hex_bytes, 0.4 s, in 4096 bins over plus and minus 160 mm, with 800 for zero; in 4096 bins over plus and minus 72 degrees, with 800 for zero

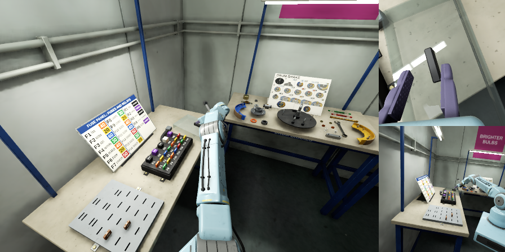R 87 620 931, -50 69 53, 72 0 69, 41. Base. Head -41 36. Camera 715, 0 58 81, 100 0 0

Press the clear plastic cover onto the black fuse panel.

7F97EF8058008008006EB800800800800800
